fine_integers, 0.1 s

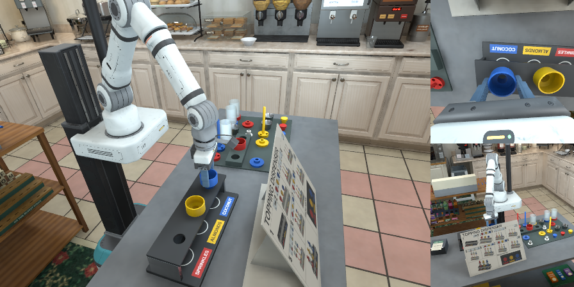R 523 -199 129, -1 1 -100, 12 -99 -1, 56. Base. Camera 799 -819 690, -31 78 -54, 94 33 -6
52289,-19867,12934,-31271,-1906,73,5636,0,0,0

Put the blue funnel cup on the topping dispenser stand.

52312,-19865,12518,-31270,-1905,72,5150,10,0,-1
